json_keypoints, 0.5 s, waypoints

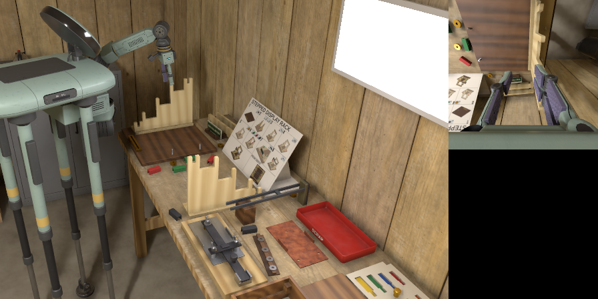R 645 37 306, 14 -4 -99, 35 94 1, 42. Base. Camera -644 -1563 1051, 64 60 -48, 70 -71 4
{"arm": {"points": [628.5, 41.4, 424.5, 633.8, 7.8, 305.3, 655.6, 65.8, 306.0]}, "base": [0.0, 0.0, 0.000]}

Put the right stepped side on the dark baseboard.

{"arm": {"points": [546.6, -136.0, 437.1, 543.3, -166.9, 317.1, 565.7, -109.1, 317.6]}}
